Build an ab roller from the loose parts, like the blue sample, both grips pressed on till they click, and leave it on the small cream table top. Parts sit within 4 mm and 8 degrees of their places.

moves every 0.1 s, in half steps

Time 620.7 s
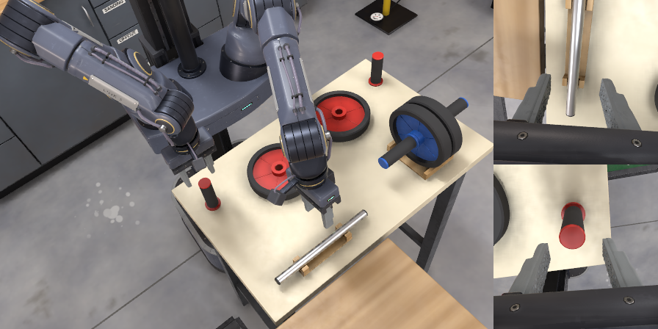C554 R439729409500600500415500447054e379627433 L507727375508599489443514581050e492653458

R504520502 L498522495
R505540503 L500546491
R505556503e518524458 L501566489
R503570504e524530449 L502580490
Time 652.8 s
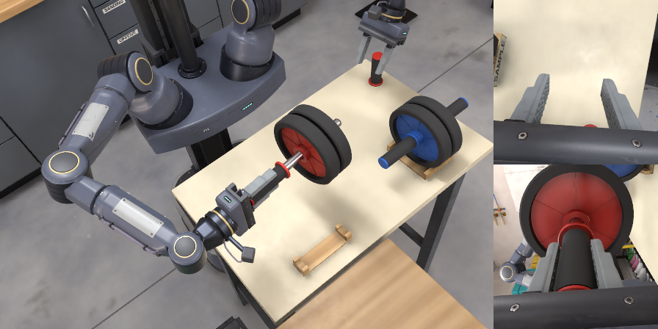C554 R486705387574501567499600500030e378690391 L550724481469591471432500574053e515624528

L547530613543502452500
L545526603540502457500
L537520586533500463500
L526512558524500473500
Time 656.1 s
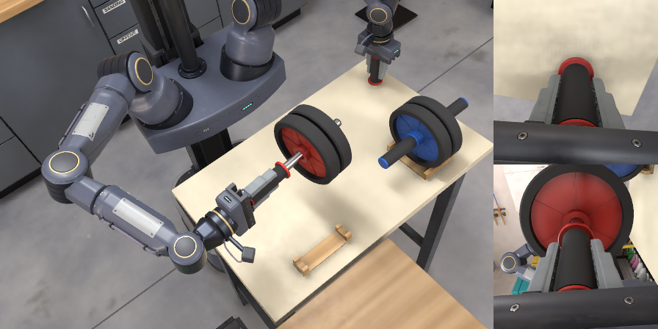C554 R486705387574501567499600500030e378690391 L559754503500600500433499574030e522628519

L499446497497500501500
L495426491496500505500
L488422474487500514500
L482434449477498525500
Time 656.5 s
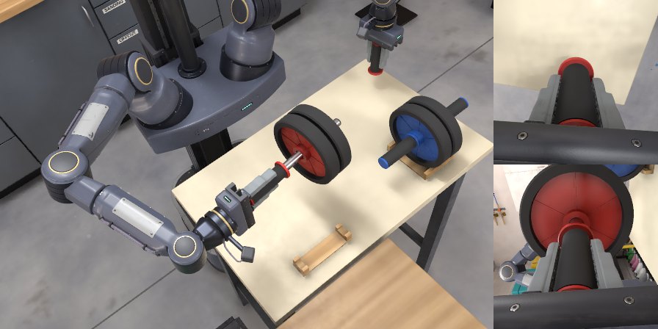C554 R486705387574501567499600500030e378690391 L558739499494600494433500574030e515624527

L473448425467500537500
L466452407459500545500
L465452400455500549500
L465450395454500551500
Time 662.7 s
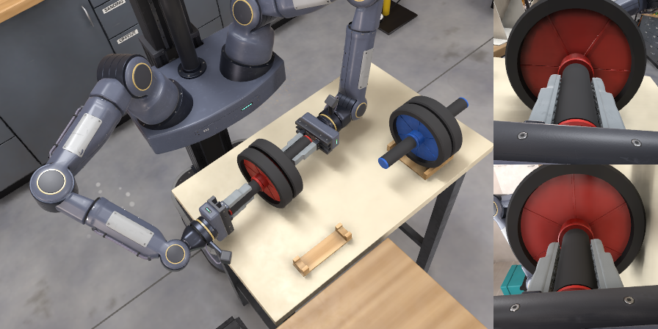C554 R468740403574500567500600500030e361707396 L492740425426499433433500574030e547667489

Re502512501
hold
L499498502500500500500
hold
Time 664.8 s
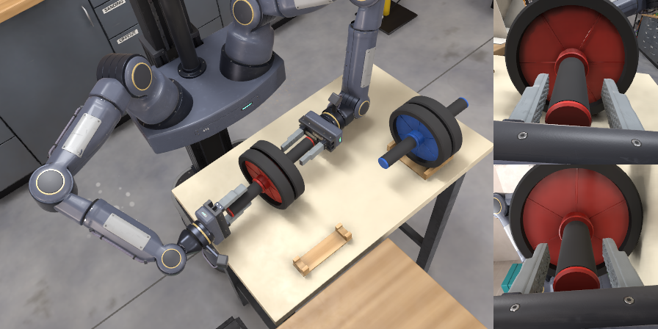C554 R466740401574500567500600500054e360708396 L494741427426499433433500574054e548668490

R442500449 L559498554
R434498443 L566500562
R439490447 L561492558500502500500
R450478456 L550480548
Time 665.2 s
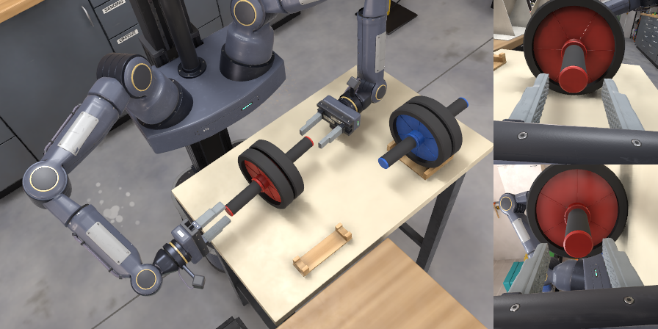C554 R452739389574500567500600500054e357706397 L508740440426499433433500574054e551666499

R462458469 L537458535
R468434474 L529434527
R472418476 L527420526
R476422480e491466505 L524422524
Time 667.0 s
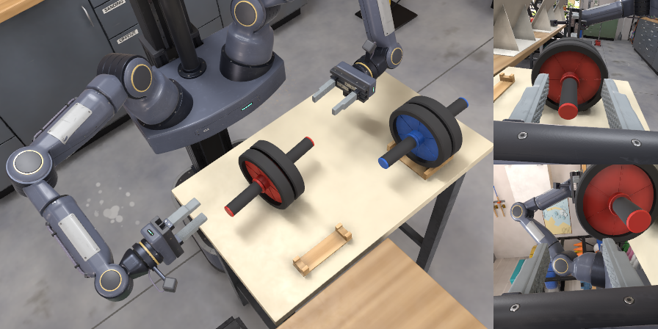C554 R444719381574500567500600500054e353695399 L516720447426499433433500574054e544648511

done
